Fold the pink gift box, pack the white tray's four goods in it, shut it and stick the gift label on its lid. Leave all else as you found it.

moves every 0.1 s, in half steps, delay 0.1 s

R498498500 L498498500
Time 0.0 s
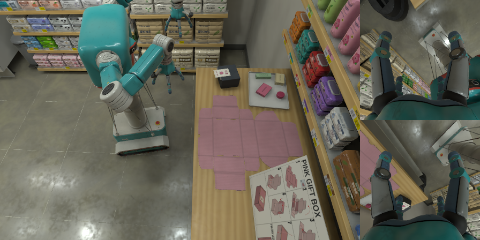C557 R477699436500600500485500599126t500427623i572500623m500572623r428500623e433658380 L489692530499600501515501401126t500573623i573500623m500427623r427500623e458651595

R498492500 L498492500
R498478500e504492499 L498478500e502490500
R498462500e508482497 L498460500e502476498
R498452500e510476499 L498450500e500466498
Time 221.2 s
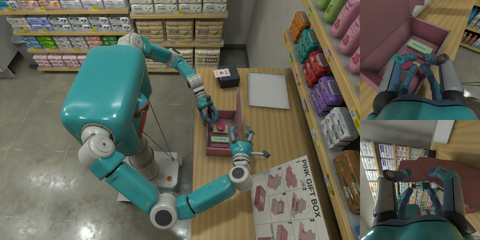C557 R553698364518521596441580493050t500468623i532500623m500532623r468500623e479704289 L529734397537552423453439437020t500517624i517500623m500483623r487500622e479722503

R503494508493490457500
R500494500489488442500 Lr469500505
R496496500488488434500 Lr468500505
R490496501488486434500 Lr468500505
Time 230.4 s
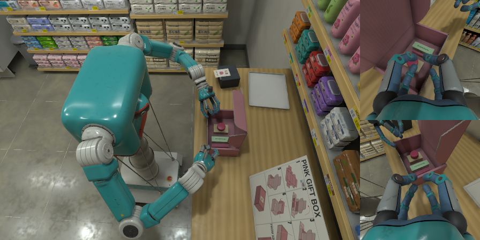C557 R522721351543553573542560432020t500483624i517500623m500517623r483500623e444729284 L529724411536553423452440436020t500517624i517500623m500483623r468500627e476711519

R503516575500508500500 L498482598500510500500r511500497
R516526599500510500500 L526488578498514500500e472452547
R523534618500508500500 L550490569496516498500e487474523
R520544597500504500500 L559490562494520497500e504494500
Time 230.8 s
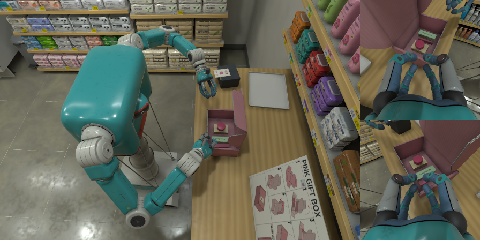C557 R524726371548553570536561429020t500483624i517500623m500517623r483500623e450735298 L532720432530552420447439441020t500517624i517500623m500483623r482500623e469700531

R515548558500502500500 L558490550494520497500
R509546523 L546490532494516497500
R505536505 L534494520494512499500
R502526498 L519496512
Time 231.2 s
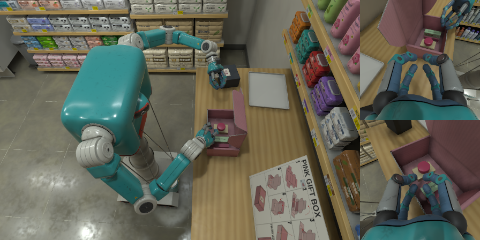C557 R527735382549552570536561429020t500483624i517500623m500517623r488500621e450737304 L543718442520547414439438451020t500517624i517500623m500483623r483500623e473702527

R504522497r492500504 L508500503500502500500
Rr488500506
R509518495r485500507
Rr482500508
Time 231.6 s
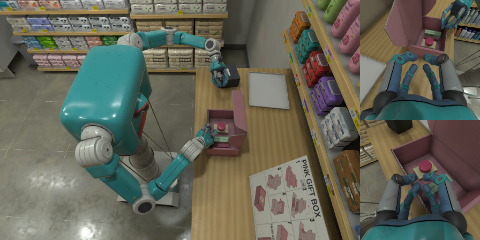C557 R527736383548552570536562430020t500483624i517500623m500517623r494500618e450737304 L544718443518547413438438453020t500517624i517500623m500483623r483500623e473702527

Rr480500508
Rr478500508
Rr476500508
Rr475500508 L506500501
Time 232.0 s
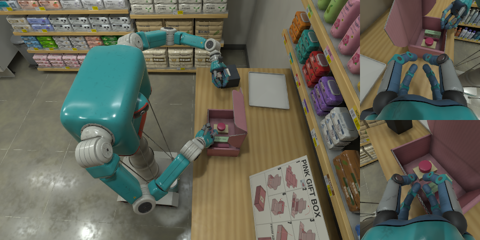C557 R527736383548552570536562430020t500483624i517500623m500517623r492500619e450737304 L544718443518547414438438453020t500517624i517500623m500483623r483500623e473702527

Rr473500508 L508502501
Rr472500508
Rr471500508
Rr469500508
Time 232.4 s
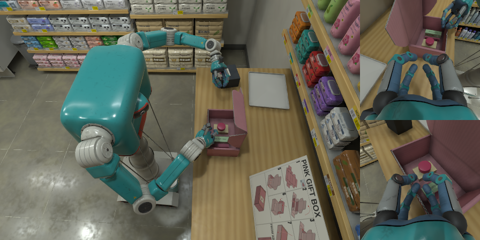C557 R527735382548552570536562430020t500483624i517500623m500517623r491500620e450737304 L545719443518547414438438453020t500517624i517500623m500483623r483500623e474702526

Rr468500508
Rr467500508 L512500501
Rr466500508 L556500505496500500500
Rr465500508 L602500505494498499500
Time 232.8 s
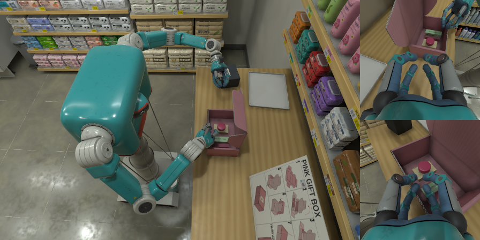C557 R527735382549552570536562430020t500483624i517500623m500517623r489500621e450737304 L547719443518546413437438453020t500517624i517500623m500483623r483500623e477703524

Rr464500507 L626508494498490500500
Rr464500506 L624516477504482500500
Rr463500506 L599518452504482500500
L569516434502486500500
